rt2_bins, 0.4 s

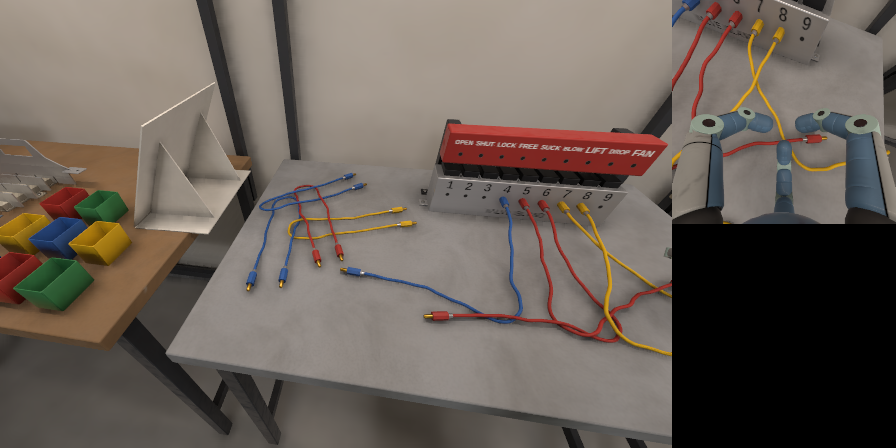R 504 -345 949, 74 14 -65, -3 -97 -24, 28, tips 0 -22 133, 19 11 133, -19 11 132. Base. Camera 92 222 1318, 75 11 -66, 14 -99 0

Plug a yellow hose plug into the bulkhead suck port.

0 94 111 132 124 182 77 205 128 128 128 128 128 128 128 128 128 128 128 128
